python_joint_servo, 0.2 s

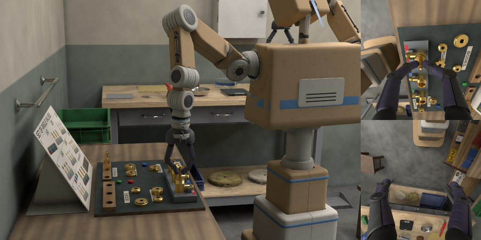R joints 156 -13 -147 64 -62 86 63, 393 -114 452, 0 0 -100, 0 100 0, 126, tips 0 -74 146, 0 74 147. L joints 19 130 -144 118 25 12 -38, -162 548 113, 0 0 -100, 15 99 0, 4, tips 0 10 146, 0 -11 146. Torso joints 516. Base. Camera -1484 967 609, 93 -29 -23, -30 -95 1
right.servo_j([2.714, -0.229, -2.560, 1.114, -1.083, 1.497, 1.107])
right.gripper.move(0.126)
right.move_thumb(0.000, -0.074, 0.146)
right.move_index(0.000, 0.074, 0.147)
left.servo_j([0.332, 2.268, -2.512, 2.065, 0.433, 0.216, -0.655])
left.gripper.move(0.004)
left.move_thumb(0.000, 0.010, 0.146)
left.move_index(0.000, -0.011, 0.146)
torso.move(0.516)
base.move(0.000, 0.000, 0.000)

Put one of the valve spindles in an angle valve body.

left.servo_j([0.331, 2.270, -2.511, 2.065, 0.433, 0.219, -0.655])
left.gripper.move(0.009)
left.move_thumb(0.000, 0.014, 0.146)
left.move_index(0.000, -0.014, 0.146)
